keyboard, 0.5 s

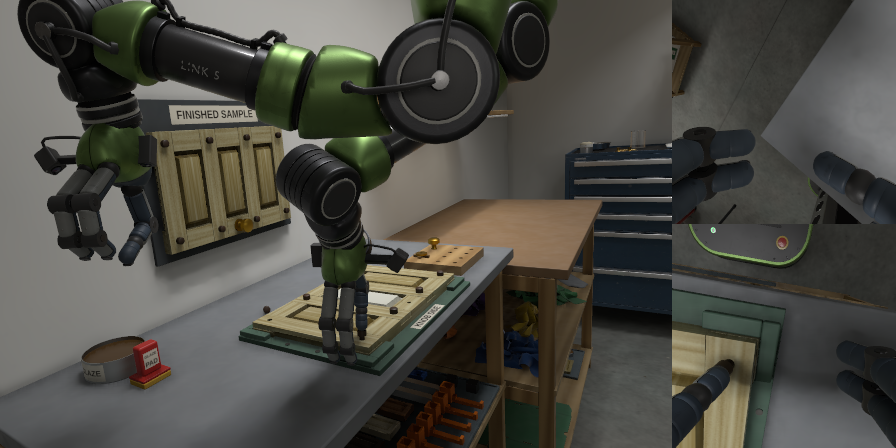R -2 273 586, 0 100 3, -32 3 -95, 76, tips 0 -48 145, 12 45 147, -12 45 147. L -240 107 448, -4 93 -38, 8 38 92, 36, tips 0 27 129, 12 -26 130, -12 -26 131. Base. Camera 320, -2 19 98, 100 9 0

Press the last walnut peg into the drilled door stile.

R> f3 x15 thumb 0 2 0
